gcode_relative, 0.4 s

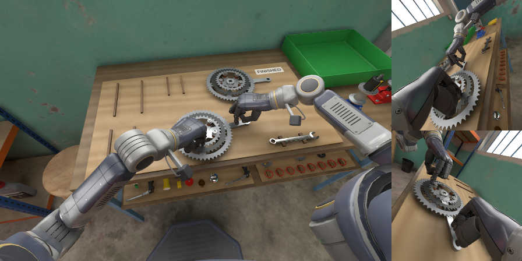R 456 -207 31, 5 34 -94, 37 87 34, 0, tips 21 44 81, 19 39 120, 6 44 74, -10 40 66, -23 39 60. L 375 -72 53, 14 -32 -94, -61 72 -33, 0, tips 21 -45 80, 17 -48 125, 6 -44 74, -10 -40 67, -22 -39 60. Base. Camera 99 -13 537, 55 -8 -83, -15 -99 0

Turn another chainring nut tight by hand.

T1 G91 G1 X0.3 Y0.8 Z0.0
T2 G91 G1 X21.7 Y-3.0 Z-0.6
T2 M100 (index) 0.8 3.5 -1.5
